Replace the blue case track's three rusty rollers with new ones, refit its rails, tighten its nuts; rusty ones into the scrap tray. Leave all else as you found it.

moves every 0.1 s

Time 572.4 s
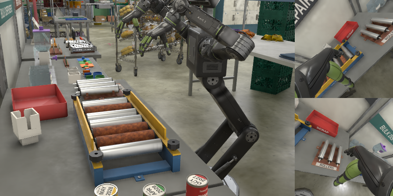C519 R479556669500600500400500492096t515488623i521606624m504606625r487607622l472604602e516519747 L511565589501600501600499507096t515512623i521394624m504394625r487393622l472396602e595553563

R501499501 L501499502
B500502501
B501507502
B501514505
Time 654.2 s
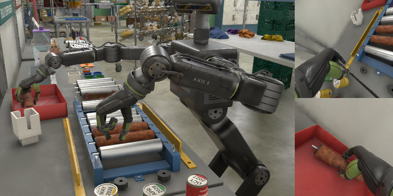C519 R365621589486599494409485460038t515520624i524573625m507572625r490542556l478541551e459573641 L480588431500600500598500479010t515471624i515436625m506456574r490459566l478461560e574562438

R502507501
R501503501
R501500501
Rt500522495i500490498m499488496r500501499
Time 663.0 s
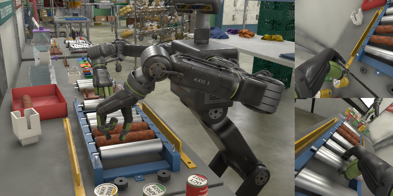C519 R460609557502600494530493405038t515519624i524572625m507572625r490543556l478542551e465572655 L480588431500600500598500479010t515471624i515436625m506456574r490459566l478461560e574562438

hold
R501503499500499501500
R502508498
R502510499500499500500
R502510501
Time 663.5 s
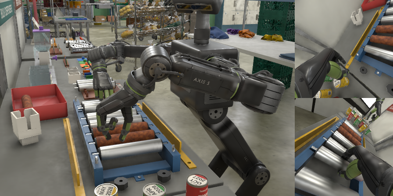C519 R460613556502600494531494405038t515519624i524572625m507572625r490543556l478542551e464573655 L480588431500600500598500479010t515471624i515436625m506456574r490459566l478461560e574562438

R501509501
R501507501
hold
R501502501
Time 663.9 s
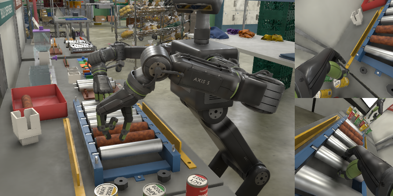C519 R460616556502600494531494405038t515519624i524572625m506572625r490543556l478542551e465575655 L480588432500600500598500479010t515471624i515436625m506456574r490459566l478461560e574562438

Rm500490498
hold
Rt500517496i499492498m500492498
Rt500506500i500497500m500497499
Rt500499500i500501500m500501499
R501498501t500497500i500504500m500503499
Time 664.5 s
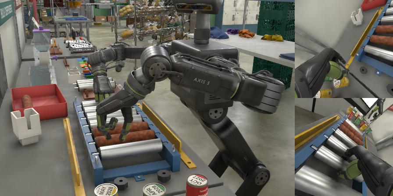C519 R460616556502600494531494405040t515517625i524572625m507572626r490543556l478542551e465575655 L480588431500600500598500479010t515471624i515436625m506456574r490459566l478461560e574562438

R501495502t500496500i500506500m500505500
R501486502
R501477500m500504500e498486497
R503468491t500501500r500499502l500500503 Le499497500
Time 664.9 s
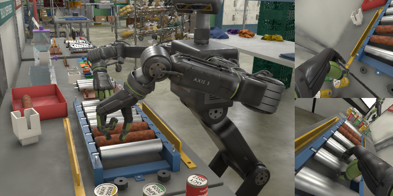C519 R460611556502600494531494405049t515513625i524577625m507577625r490543556l478542551e464572654 L480588431500600500598500479010t515471624i515436625m506456574r490459566l478461560e574562438

R507465480i500501500r500498506l501498505
R512477466r500498505l501497505
R516493455t500501500r500497505l501498504
R517501449500501500500r500498503l500500503
